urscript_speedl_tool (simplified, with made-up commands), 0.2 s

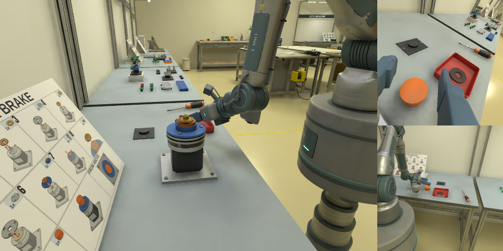R 28 288 760, -53 49 69, 78 -4 62, 76. Base. Camera 376, 0 38 92, 100 0 0

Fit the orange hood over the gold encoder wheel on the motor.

speedl(in_tool([-0.035, -0.037, 0.090, -0.03, -0.02, 0.00]), a=5)
rq_move(39)
set_base([0.000, 0.000, 0.00])
